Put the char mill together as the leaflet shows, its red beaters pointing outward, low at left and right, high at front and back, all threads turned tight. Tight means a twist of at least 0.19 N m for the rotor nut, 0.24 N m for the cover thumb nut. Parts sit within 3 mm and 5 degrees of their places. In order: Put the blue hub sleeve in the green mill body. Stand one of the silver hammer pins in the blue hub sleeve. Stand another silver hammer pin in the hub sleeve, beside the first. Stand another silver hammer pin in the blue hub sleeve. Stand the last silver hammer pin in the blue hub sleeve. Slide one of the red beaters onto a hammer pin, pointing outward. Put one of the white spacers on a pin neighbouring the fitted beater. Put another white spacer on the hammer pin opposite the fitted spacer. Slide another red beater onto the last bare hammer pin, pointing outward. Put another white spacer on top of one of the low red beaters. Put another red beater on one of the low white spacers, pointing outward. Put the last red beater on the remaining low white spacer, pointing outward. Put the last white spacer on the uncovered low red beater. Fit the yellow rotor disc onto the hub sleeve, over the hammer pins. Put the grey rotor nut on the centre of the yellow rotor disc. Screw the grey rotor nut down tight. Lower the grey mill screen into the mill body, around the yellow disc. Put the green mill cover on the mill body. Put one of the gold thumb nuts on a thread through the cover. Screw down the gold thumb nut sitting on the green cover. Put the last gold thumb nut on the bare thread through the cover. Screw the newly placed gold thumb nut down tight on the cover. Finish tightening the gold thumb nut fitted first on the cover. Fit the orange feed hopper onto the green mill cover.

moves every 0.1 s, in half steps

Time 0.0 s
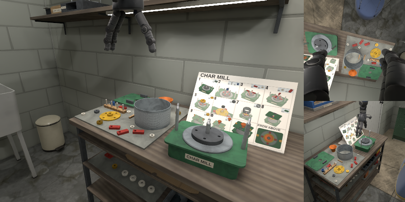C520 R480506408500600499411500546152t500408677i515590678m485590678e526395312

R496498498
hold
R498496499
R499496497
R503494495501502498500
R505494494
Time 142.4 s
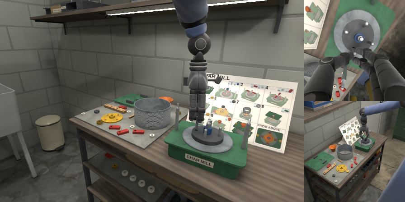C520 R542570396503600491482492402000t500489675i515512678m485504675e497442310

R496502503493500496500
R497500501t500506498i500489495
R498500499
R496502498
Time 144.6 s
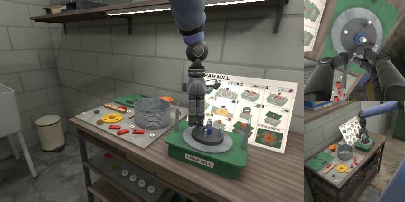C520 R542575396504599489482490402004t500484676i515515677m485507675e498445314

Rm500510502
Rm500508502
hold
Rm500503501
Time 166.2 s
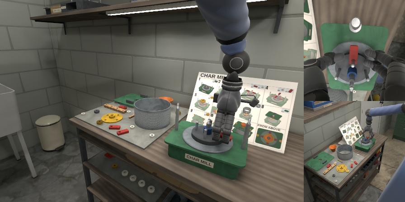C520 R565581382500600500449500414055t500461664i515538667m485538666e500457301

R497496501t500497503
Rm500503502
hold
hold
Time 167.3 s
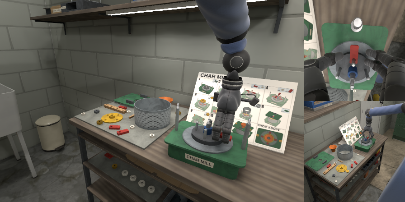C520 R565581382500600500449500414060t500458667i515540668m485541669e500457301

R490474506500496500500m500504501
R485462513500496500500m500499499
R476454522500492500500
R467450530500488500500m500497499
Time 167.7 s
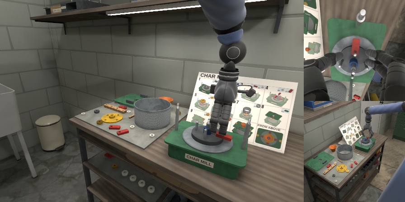C520 R561573386500600500454500411060t500458667i515540668m485542669e500454301

R459444542500484500500
R450442551500480500500
R440440562500478500500
R431442571500474500500e491462545
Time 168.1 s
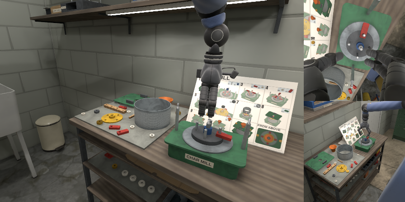C520 R550561398500600501468501405059t500458667i515540668m485540669e498447304

R427454575498470499500
R422466580499470502500
R419478582499470502500
R418488584499468502500
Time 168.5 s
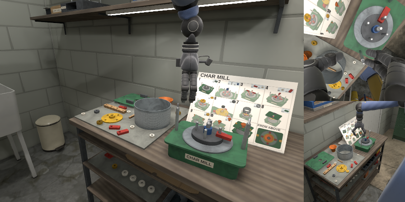C520 R534555415501600500491500400059t500458667i515540668m485540669e496440315

R417498586500466500500
R416504588502466501500e489496571
R414510587502466501500
R414516587500466500500
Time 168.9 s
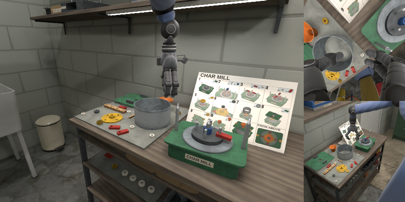C520 R516557434500600500517500401059t500458667i515540668m485540669e494438330

R414524587500466500500
R412526590502466501500
R412528590502466501500
R411526590500466500500e472512593
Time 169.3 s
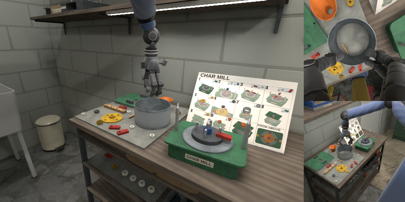C520 R497564453500600500542500409059t500458667i515540668m485540669e489440348

R412526588500466500500e467512593
R414530587502466501500e466520590
R418538584502468501500
R421542583503470499500
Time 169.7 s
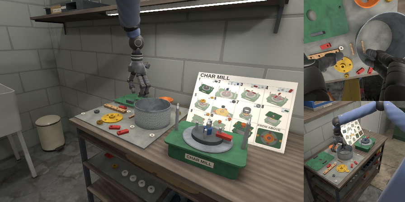C520 R479571472500600499563500423059t500458667i515540668m485540669e481443368

R423550578501470498500
R426556573500470500500
R433558567502474501500
R442560558503478499500
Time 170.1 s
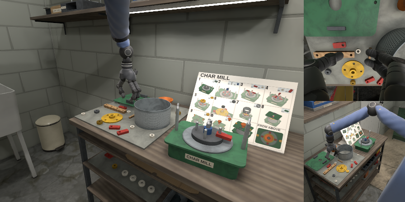C520 R464584488500600499578500438059t500458667i515540668m485540669e472451387

R452556547503482499500
R458552539503484499500
R469542531503488499500
R475532523501492498500
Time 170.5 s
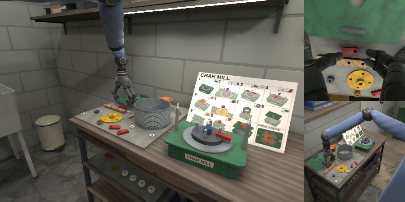C520 R456595496500600500585500447059t500458667i515540668m485540669e465459397

R484520514501494498500
R490512506
R495504502
hold
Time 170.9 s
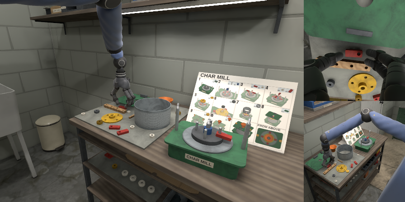C520 R455598497500600500586500448059t500458667i515540668m485540669e463461400

hold
hold
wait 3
R497508501
R497518501
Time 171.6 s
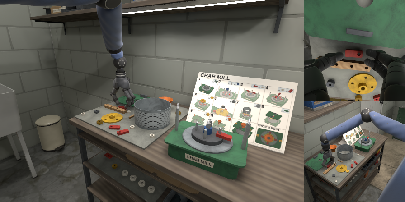C520 R455599497500600500586500448059t500458667i515540668m485540669e463462400

R496520500
R497512501
R497506501
hold
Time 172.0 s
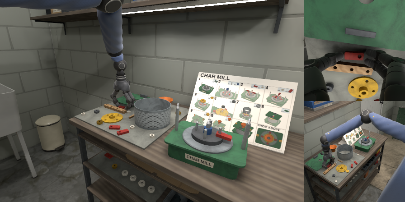C520 R455602498500600500586500448059t500459667i515540668m485540669e463464400

R498500499500500500500
hold
Rt500502498i500496494m500496494
R496502500t500504493i500495492m500495492
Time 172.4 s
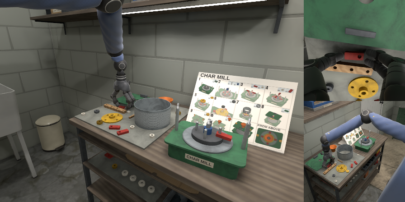C520 R455602498500600500586500448057t500459667i515539667m485539667e463464400

R496504500i500495493m500495493
R498504499t500503495i500496497m500496497
R498502499t500502497i500496499m500495499
R498502499t500500503i500495500
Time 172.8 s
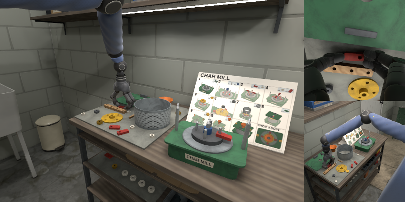C520 R455603498500600500586500448048t500463659i515533660m485533661e463465400

Rt500499505i500499500m500501500
Rt500503503i500498499m500500499
R496498500t500507500i500497499m500498499
R498492499t500507499m500496499
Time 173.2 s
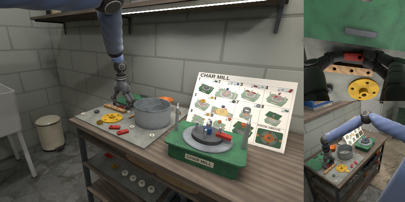C520 R455603498500600500586500448048t500463663i515532660m485533660e463465400

R498486499t500507496i500494498m500494498
R504486497t500507495i500493498
R507490495t500507495
R510492494
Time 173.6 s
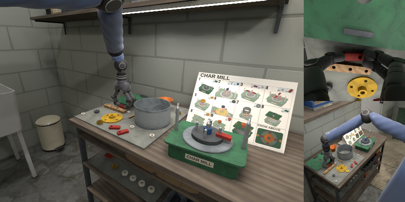C520 R456602497500600500586500448046t500465661i515532661m485533660e463464400

R511494492
R513496493
R513496491
R513496491
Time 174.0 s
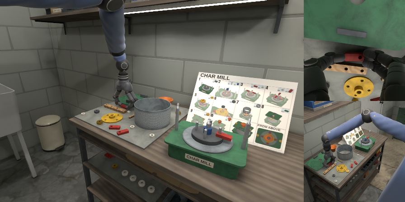C520 R459601495500600500586500448045t500465660i515532661m485533660e465463398

R513498493
R507498495
R502500496
hold
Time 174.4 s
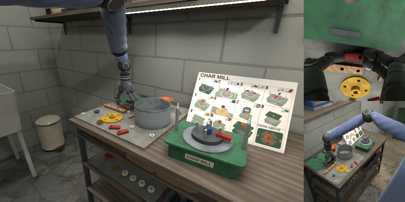C520 R461602494500600500586500448045t500465660i515532661m485533660e466463397

hold
hold
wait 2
R497502501
R497506501
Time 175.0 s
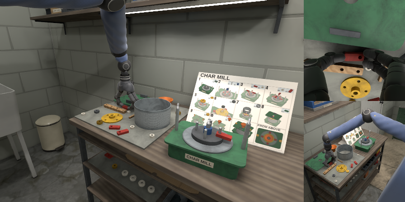C520 R461602494500600500586500448045t500465660i515532661m485533660e466464397

R498506499
R498504499
hold
R498504499t500506498m500495500
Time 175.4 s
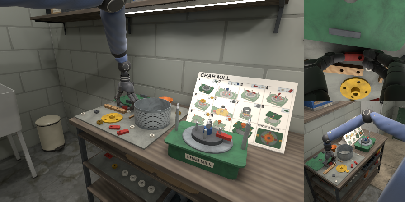C520 R461603494500600500586500448045t500464660i515532660m485532660e466464397

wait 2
Rt500503499i500497499m500498500
R498502499t500501500i500500501m500500499
R498498499t500499502i500502500m500502500
R498494499t500497505i500503500m500503502
